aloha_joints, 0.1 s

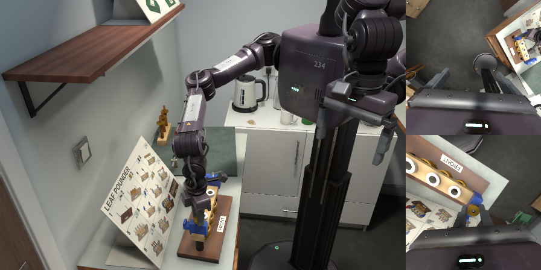R joints 76 12 -91 59 -79 -10 152, 553 -59 169, 0 0 -100, 26 97 0, 28. L joints -11 146 29 101 -83 55 126, 431 301 575, 0 0 -100, 0 -100 0, 110. Torso joints 944. Base. Camera 975 542 930, -52 -68 -52, -78 62 -4
[-0.196, 2.555, 0.501, 1.764, -1.448, 0.959, 2.195, 1.00, 1.319, 0.206, -1.593, 1.036, -1.373, -0.175, 2.648, 0.26, 0.944, 0.000, 0.000, 0.000]

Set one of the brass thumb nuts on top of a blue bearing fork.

[-0.195, 2.555, 0.501, 1.764, -1.448, 0.959, 2.195, 1.00, 1.317, 0.204, -1.595, 1.034, -1.370, -0.175, 2.647, 0.39, 0.944, 0.000, 0.000, 0.000]
